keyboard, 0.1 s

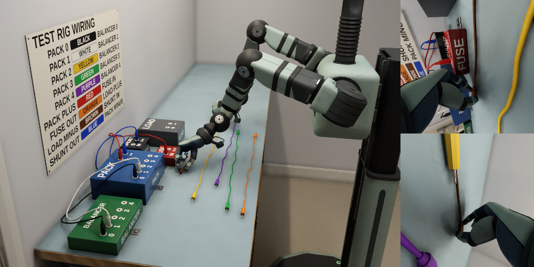R 99 666 1739, 16 71 69, -97 0 23, 9, tips 13 24 104, 13 54 105, 5 36 62, -8 33 55. L -54 662 1233, -20 71 -68, 96 0 -29, 4, tips 13 -27 104, 13 -52 105, 5 -36 61, -8 -34 55. Base. Camera 678, 0 40 92, 100 -1 0

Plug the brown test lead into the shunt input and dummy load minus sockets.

R> f1 x4 thumb 0 1 -1 L> a1 f1 x2 thumb 1 -2 -1
